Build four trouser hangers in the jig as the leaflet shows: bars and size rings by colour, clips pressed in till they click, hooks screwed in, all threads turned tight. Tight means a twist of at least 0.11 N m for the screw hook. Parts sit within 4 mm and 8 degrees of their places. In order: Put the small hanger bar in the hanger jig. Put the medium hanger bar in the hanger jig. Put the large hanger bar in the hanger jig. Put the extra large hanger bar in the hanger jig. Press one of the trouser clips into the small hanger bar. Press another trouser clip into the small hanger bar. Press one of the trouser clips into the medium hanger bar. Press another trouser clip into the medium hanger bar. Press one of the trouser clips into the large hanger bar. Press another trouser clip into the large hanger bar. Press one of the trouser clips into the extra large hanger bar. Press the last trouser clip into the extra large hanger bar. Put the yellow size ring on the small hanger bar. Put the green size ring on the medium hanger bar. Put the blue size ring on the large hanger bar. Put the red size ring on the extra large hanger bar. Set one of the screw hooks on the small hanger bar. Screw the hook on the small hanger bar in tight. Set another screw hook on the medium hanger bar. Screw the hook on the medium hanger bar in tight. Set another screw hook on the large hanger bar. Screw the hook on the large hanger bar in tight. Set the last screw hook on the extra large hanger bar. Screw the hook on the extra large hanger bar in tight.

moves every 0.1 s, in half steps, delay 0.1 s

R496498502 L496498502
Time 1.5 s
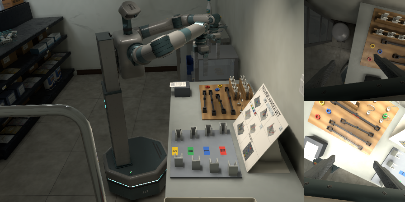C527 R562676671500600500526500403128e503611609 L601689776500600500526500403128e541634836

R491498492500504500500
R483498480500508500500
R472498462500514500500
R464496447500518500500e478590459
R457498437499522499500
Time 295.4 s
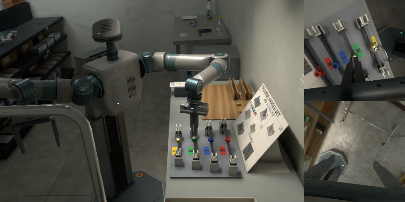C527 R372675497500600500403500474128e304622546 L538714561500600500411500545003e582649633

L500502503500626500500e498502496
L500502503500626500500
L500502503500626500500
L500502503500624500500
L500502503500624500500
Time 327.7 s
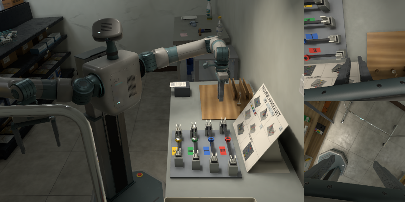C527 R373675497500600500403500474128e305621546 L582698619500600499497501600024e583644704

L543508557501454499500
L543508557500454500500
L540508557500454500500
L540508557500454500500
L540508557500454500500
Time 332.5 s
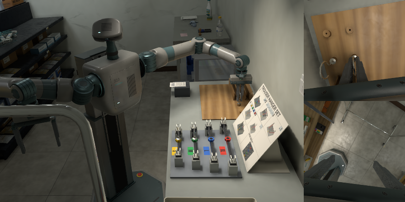C527 R373675497500600500403500474128e305621546 L625732674500600500401500510003e567654735

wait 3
L497482500
L497462500
L497426500
L497398497
L491378486
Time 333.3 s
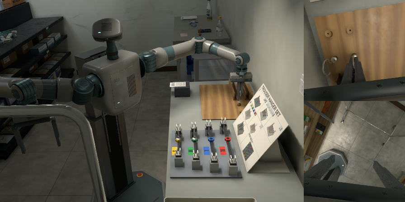C527 R373675497500600500403500474128e305621546 L624727674500600500401500510003e567653736

L481378470
L464402441
L451434414
L440466393
L434484385499498501500e534486447
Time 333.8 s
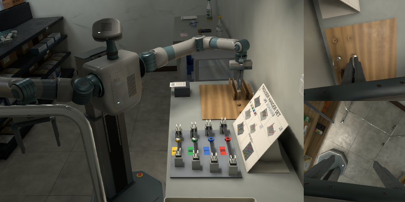C527 R373675497500600500403500474128e305621546 L620705665501600500401501510003e569650732

L431494382e536484438
L431496382e536484435
L431498382
L431498382
L432500381
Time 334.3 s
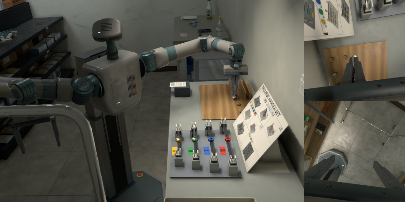C527 R373675497500600500403500474128e305621546 L605703639500600500400500509003e577647718

L433500382
L432498384e533486396
L432498384e529484395
L432498384e526484384
L432498384e520486384
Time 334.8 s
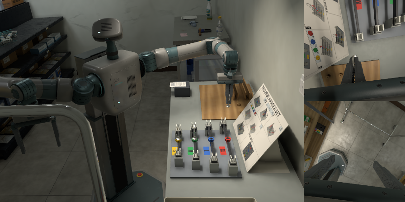C527 R373675497500600500403500474128e305621546 L591703613500600500400500509003e585644697

L432498384
L432498384500498500500
L433498382
L433498382
L432500384
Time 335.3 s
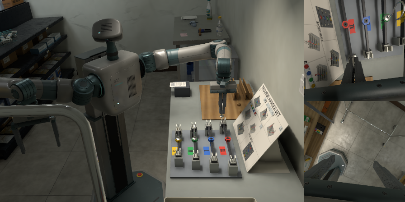C527 R373675497500600500403500474128e305621546 L576703587500600501400500509003e588642671

L434500385e484492376
L437504390497500500500e479494382
L442508400e477500394
L454516422e478506414
L467518444
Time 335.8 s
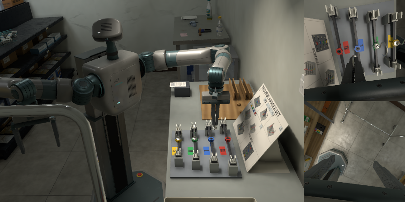C527 R373675497500600500403500474128e304621546 L562704562500600501400500509003e585641644

L483518468
L491514486
L497508497
L497504500
hold
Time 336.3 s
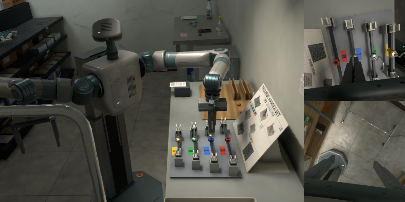C527 R373675497500600500403500474128e304621546 L558707554500600500400500508003e582642636

hold
hold
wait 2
L500498506
L502498507
hold
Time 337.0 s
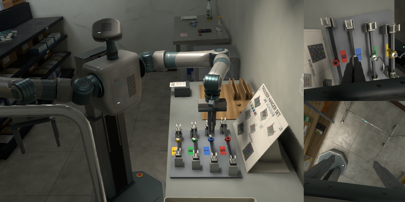C527 R373675497500600500403500474128e304621546 L558708554500600500400500509003e582643635

hold
hold
L501506514
L501512523
L503516530
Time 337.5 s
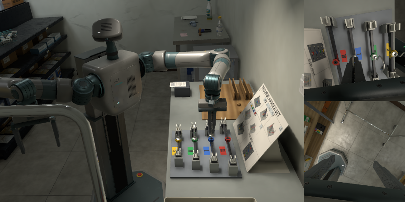C527 R373675497500600500403500474128e304621546 L558708555500600500400500509003e582643636

L503516527
L501518520
L501518511
L499518504
L499514501500506500500
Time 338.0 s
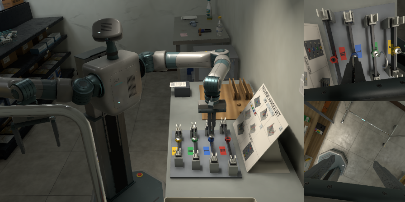C527 R373675497500600500403500474128e304621546 L558712559500600500400500508003e584645640

L499508501500544500500
L500504503500586500500e500504500
L500502503500616500500
L500502503500626500500
L500502503500630500500e500506497
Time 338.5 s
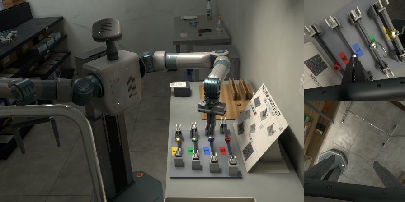C527 R373675497500600500403500474128e305621546 L558714559500600500417500555003e584647640

L500502503500630500500
L500502503500632500500
L500502503500632500500e500504500
L500502503500632500500
L500502503500630500500
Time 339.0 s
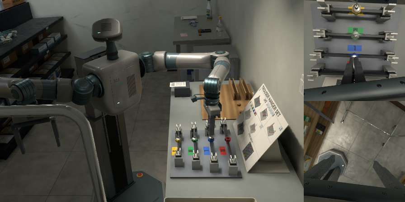C527 R373675497500600500403500474128e305621546 L558714559500600500500500600003e584648640

L500502503500630500500
L500502503500632500500e500504497
L500502503500632500500
L500502503500632500500
L500502503500630500500
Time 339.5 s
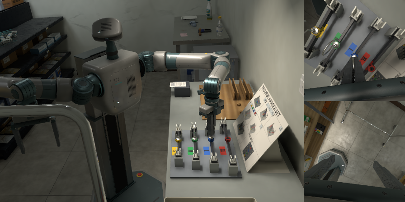C527 R373675497500600500403500474128e304620546 L558714559500600500583500555003e584649640

L500502503500624500500e500506500
L500502503500588500500
hold
hold
hold
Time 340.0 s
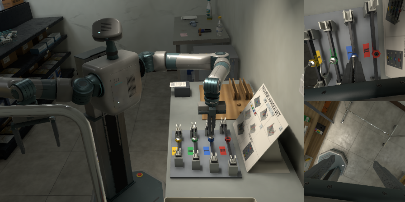C527 R373675497500600500403500474128e304620546 L558714559500600500600500491003e584649640

hold
L500502503500500500519
hold
hold
hold
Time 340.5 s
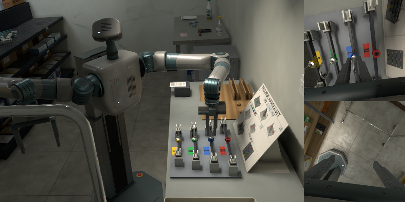C527 R373675497500600500403500474128e304621546 L558715559500600500599500490022e584650640

L499496504500492500538
L499496504500454500500
L500498503500410500500e500498500
L500500503500380500500
L500498503500368500500e498494496
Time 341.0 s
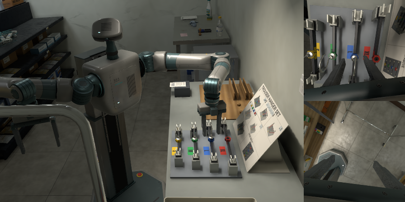C527 R373675497500600500403500474128e304620546 L558714559500600500597500523060e584650640

L500498503500364500500
L500498503500364500500
L500498503500364500500e500496500
L500498503500364500500
L500498503500364500500
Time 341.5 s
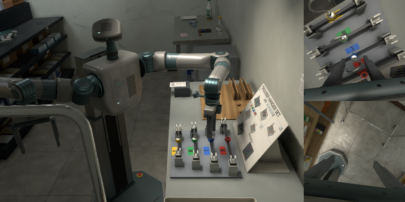C527 R373675497500600500403500474128e304621546 L558714559500600500531500595060e584649640

L500500503500364500500e498494496
L500498503500364500500
L500498503500364500500
L499498501500364500500
L499498501500364500500e498492496
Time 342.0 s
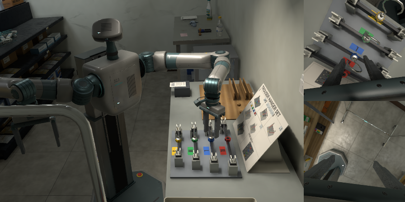C527 R373675497500600500403500474128e304621546 L558714559500600500435500576060e584648640

L500498503500364500500
L500498503500364500500
L499498504500364500500
L499498504500364500500e498494496
L500498503500364500500
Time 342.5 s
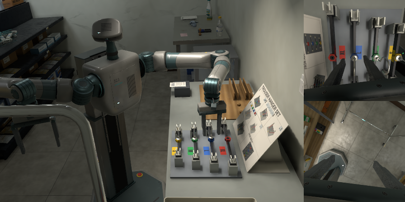C527 R373675497500600500403500474128e304621546 L558714559500600500401500483060e584647640

L500498503500364500500
L500500503500364500500e498492496
L500498503499364501500
L500498503499364501500
L500498503499364501500e498494496
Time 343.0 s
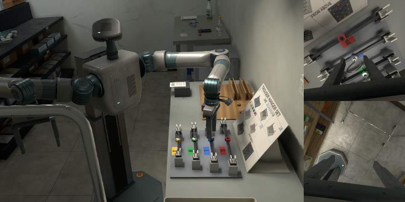C527 R373675497500600500403500474128e304621546 L558714559500600500463500407060e584645640

L499498501500364500500
L499498501500364500466
L499498504500364500500e499492499
L500498503500372500500
L500500503500410500500
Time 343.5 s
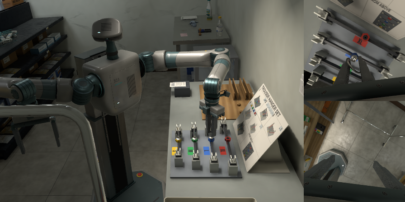C527 R373675497500600500403500474128e304621546 L558714559500600500561500421026e584644640

L500498503
hold
L500498503499496499474
hold
hold
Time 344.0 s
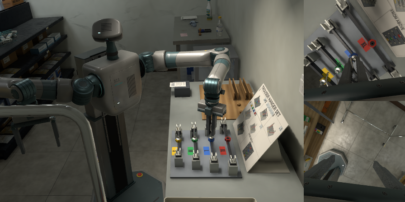C527 R373675497500600500403500474128e304621546 L558714559500600500582500442003e584643640

hold
L500498503499508501500
L500498503499546501500
L500498503500590500500e500506497
L500500503500620500500
